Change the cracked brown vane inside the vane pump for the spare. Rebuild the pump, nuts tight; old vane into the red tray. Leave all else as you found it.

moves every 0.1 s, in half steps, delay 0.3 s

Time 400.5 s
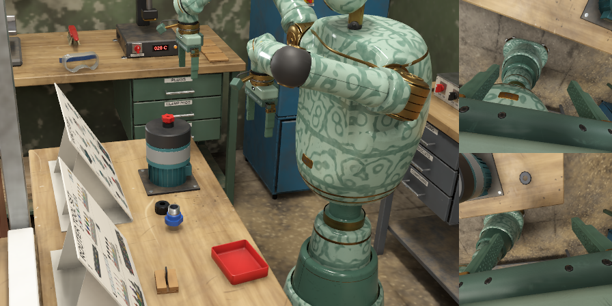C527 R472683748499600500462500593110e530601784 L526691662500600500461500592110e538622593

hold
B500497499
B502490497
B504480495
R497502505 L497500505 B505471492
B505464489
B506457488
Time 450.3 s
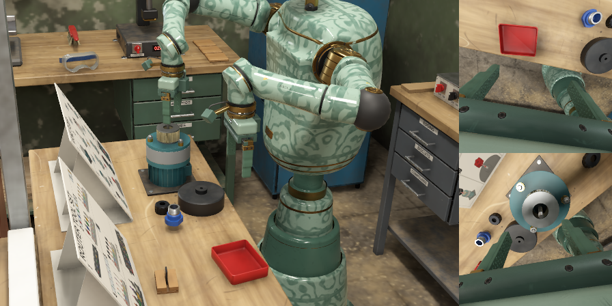C527 R463696689499600499525501597081e469627759 L512688600500600500470500595110e581641580

R499530502502500499500
R502516501
hold
hold
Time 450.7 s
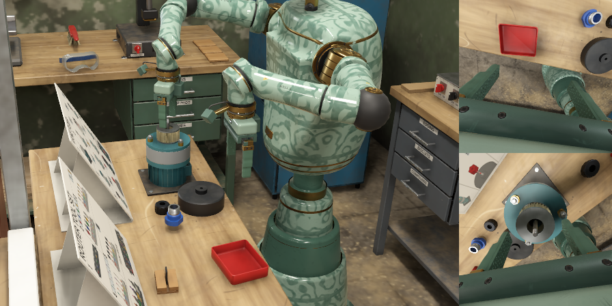C527 R461703692500600499523501597081e468631763 L512688600500600500470500595110e581641580

R500500500
hold
R500506500
R500514500
R502524499
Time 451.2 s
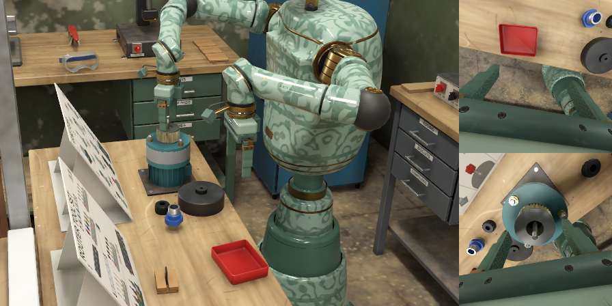C527 R461704692500600500523500597081e468632762 L512688600500600500470500595110e581641580

R502532499
R500526500
R501516502
R501506502
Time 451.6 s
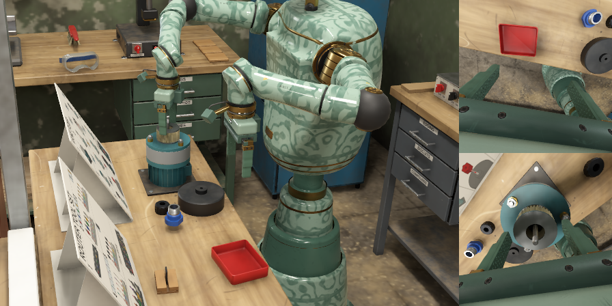C527 R461708692500600500523500597081e467634762 L512688600500600500470500595110e581641580

hold
R502502499500500500460
R502502499500500500460
R500500500498500501460
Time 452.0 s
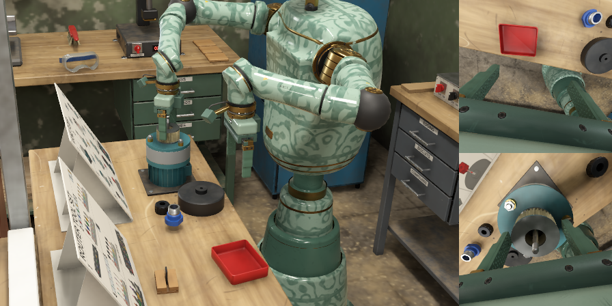C527 R461711692500600500523500597081e467637761 L512688600500600500470500595110e581641580

R500500500498500501490
R500498500500500500490
R500492500500500500490
R502480499
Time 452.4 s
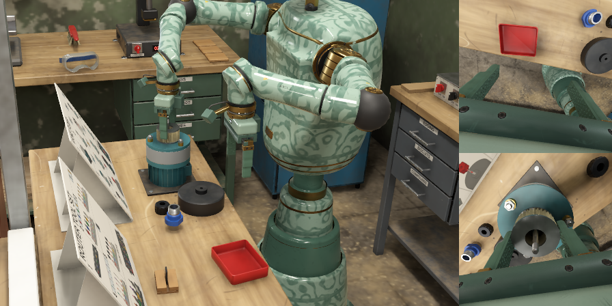C527 R461711692500600499523501597067e467637761 L512688600500600500470500595110e581641580

R502466501
R501452502
R501444502
R500446500
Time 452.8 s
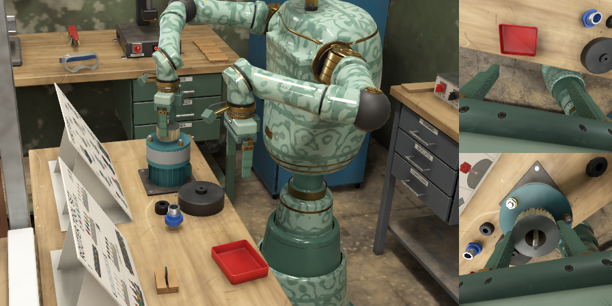C527 R461708692500600499523501597067e467636762 L512688600500600500470500595110e581641580

R500452500
R500462500
R500476500
R500486500
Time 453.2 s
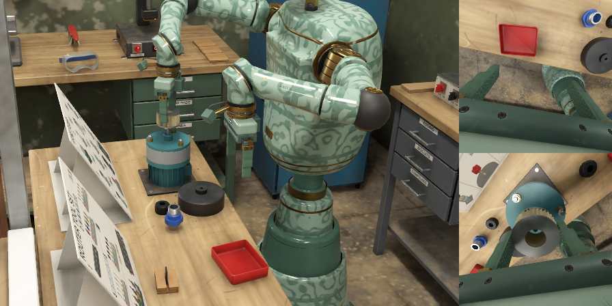C527 R461697692500600499523501597067e468629763 L512688600500600500470500595110e581641580

hold
hold
hold
R493496511500496500500
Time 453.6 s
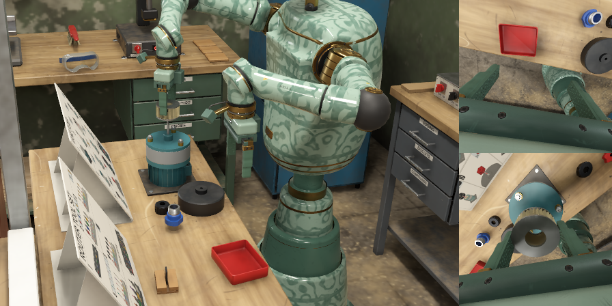C527 R461692692500600499523501597067e469625763 L512688600500600500470500595110e581641580

R482494524500490500500
R467496543499482498500
R451500561500476500500
R442512570500472500500
R438526573500470500500
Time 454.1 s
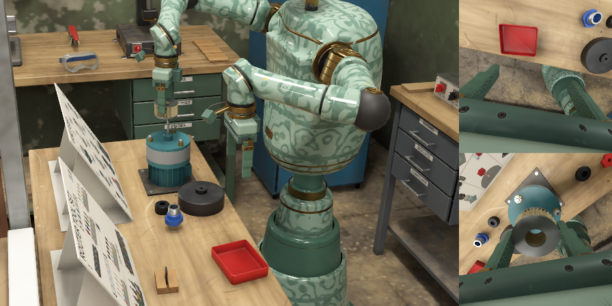C527 R459692694500600499520501598067e469626765 L512688600500600500470500595110e581641580

R443544567500470500500
R450558561501468502500
R457572553502468501500
R465582542501468502500
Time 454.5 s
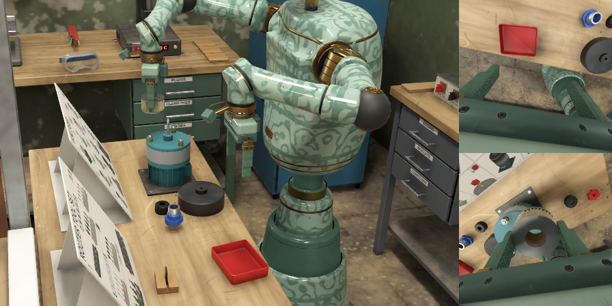C527 R447695709501600499499501600067e467632778 L512688600500600500470500595110e581641580

R472590531501470502500
R480596525501470502500
R486596517498468501500
R491596511498468501500
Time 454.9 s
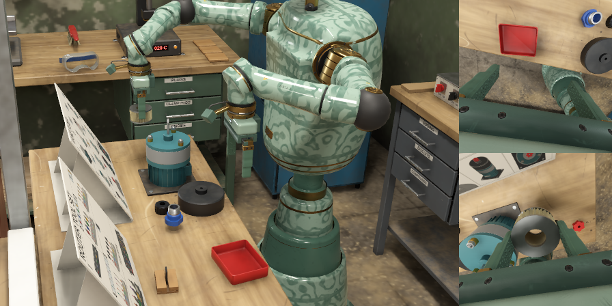C527 R437710720501600499474501597067e466644785 L512688600500600500470500595110e581641580

R496592507501472502500
R499580502499476502500
R499554498498484501500
R501534498498490501500
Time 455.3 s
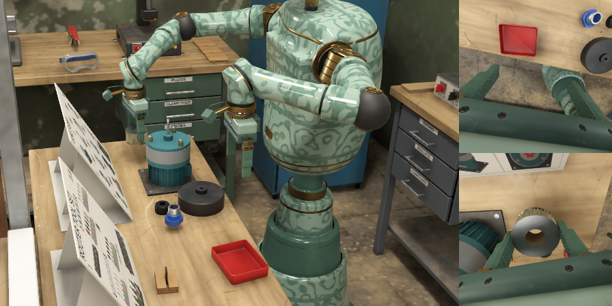C527 R433732725501600500452501588067e467658785 L512688600500600500470500595110e581641580

R501520498
R502512499
hold
R502504499
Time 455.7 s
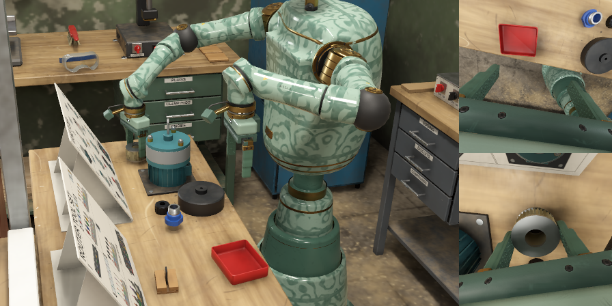C527 R432745726501600500440501580067e469667783 L512688600500600500470500595110e581641580

hold
hold
R502504499500500500515
hold
hold
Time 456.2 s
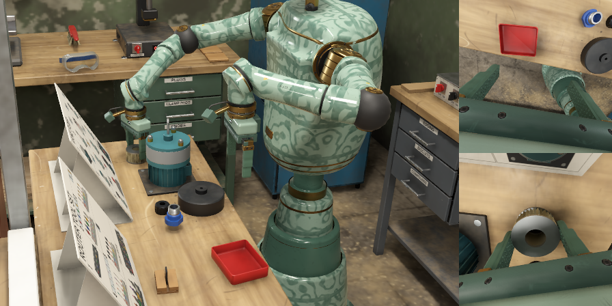C527 R432746726500600500440500580067e469667783 L512688600500600500470500595110e581641580

hold
R500496500
R500484500
R500468500500504500500
